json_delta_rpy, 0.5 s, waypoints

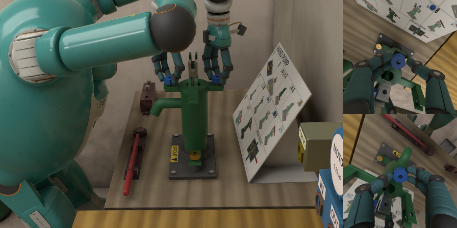R 340 -20 254, 1 1 -100, -60 80 0, 28, tips 0 -23 145, 12 23 147, -12 23 146. L 471 -20 254, 0 1 -100, 46 -89 -1, 29, tips 0 23 145, 12 -22 146, -12 -24 147. Base. Camera 437 -1281 757, -7 90 -44, 100 6 -4

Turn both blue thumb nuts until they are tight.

{"right": {"position": {"x": 0.5, "y": -0.1, "z": 0.4}, "rotation": {"roll": 0.1, "pitch": 0.2, "yaw": -8.7}, "grip": 0.08, "thumb": {"thumb_x": 0.0, "thumb_y": 11.2, "thumb_z": -3.7}, "index": {"index_x": 0.0, "index_y": -8.9, "index_z": -1.9}, "middle": {"middle_x": 0.0, "middle_y": -8.0, "middle_z": -1.7}}, "left": {"position": {"x": 0.6, "y": -0.4, "z": -0.4}, "rotation": {"roll": 0.0, "pitch": -0.1, "yaw": -8.9}, "grip": 0.08, "thumb": {"thumb_x": 0.0, "thumb_y": -10.5, "thumb_z": -3.4}, "index": {"index_x": 0.0, "index_y": 7.8, "index_z": -2.0}, "middle": {"middle_x": 0.0, "middle_y": 9.0, "middle_z": -2.3}}, "base": {"forward": -0.1, "left": -0.1, "turn_left": 0.0}}
